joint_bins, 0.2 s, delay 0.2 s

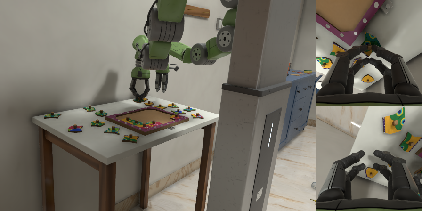R joints 14 0 53 50 134 128 0, 530 -312 74, 0 0 -100, -50 87 0, 20, tips 18 -18 147, 18 19 147, -18 18 146, -18 -18 146. L joints -37 33 5 64 134 128 31, 508 -120 62, 0 0 -100, 76 64 0, 7, tips 18 12 146, 18 -11 147, -18 -6 146, -18 6 146. Torso joints 711. Base. Camera -398 803 363, 62 -74 -26, -75 -66 7

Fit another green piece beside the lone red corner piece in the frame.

129 122 132 132 127 130 126 41 128 128 128 128 128 128 128 128 128 128 128 128 127 124 131 133 124 133 126 0 128 128 128 128 128 128 128 128 128 128 128 128 128 105 128 128
